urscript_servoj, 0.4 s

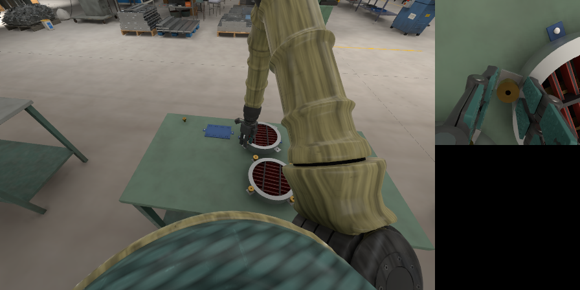R joints 127 12 -17 111 24 -17 121, 631 -447 74, -1 0 -100, 28 -96 0, 35. Torso joints 783. Base. Camera 121 -33 778, 60 -27 -76, -41 -91 0
servoj([2.2111, 0.2076, -0.3036, 1.9309, 0.4159, -0.2997, 2.1168])
rq_move(175)
set_torso([0.783])
set_base([0.000, 0.000, 0.0000])

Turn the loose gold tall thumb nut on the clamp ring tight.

servoj([2.2390, 0.3054, -0.2319, 1.9325, -0.0059, -0.2737, 1.6439])
set_base([0.000, 0.000, -0.0004])
